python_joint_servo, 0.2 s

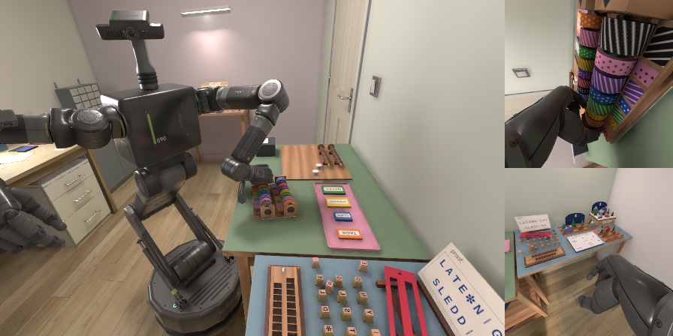R joints 55 112 -46 119 110 -46 35, 379 -414 284, 12 45 -88, 97 -26 0, 21, tips 15 21 125, 15 72 125, 6 43 75, -10 40 66, -21 39 60. L joints 100 14 -133 110 85 -106 124, 324 225 44, -51 53 -68, -72 -69 0, 24, tips 15 -19 124, 15 -72 125, 7 -45 63, -10 -42 56, -22 -41 51. Torso joints 266. Base. Camera 847 -411 547, -59 66 -46, 76 64 -6
right.servo_j([0.966, 1.949, -0.799, 2.075, 1.916, -0.797, 0.617])
right.gripper.move(0.021)
right.move_thumb(0.015, 0.021, 0.125)
right.move_index(0.015, 0.072, 0.125)
right.move_middle(0.006, 0.043, 0.075)
right.move_ring(-0.010, 0.040, 0.066)
right.move_little(-0.021, 0.039, 0.060)
left.servo_j([1.749, 0.243, -2.315, 1.924, 1.491, -1.851, 2.156])
left.gripper.move(0.024)
left.move_thumb(0.015, -0.019, 0.124)
left.move_index(0.015, -0.072, 0.125)
left.move_middle(0.007, -0.045, 0.063)
left.move_ring(-0.010, -0.042, 0.056)
left.move_little(-0.022, -0.041, 0.051)
torso.move(0.266)
base.move(0.000, 0.000, 0.000)

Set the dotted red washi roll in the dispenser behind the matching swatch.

right.servo_j([0.966, 1.950, -0.798, 2.075, 1.916, -0.797, 0.617])
right.move_thumb(0.014, 0.022, 0.125)
right.move_index(0.016, 0.071, 0.125)
left.servo_j([1.725, 0.213, -2.324, 1.870, 1.513, -1.875, 2.115])
left.gripper.move(0.009)
left.move_thumb(0.016, -0.037, 0.121)
left.move_index(0.017, -0.055, 0.122)
left.move_middle(0.007, -0.045, 0.062)
left.move_ring(-0.011, -0.042, 0.056)
left.move_little(-0.021, -0.041, 0.051)
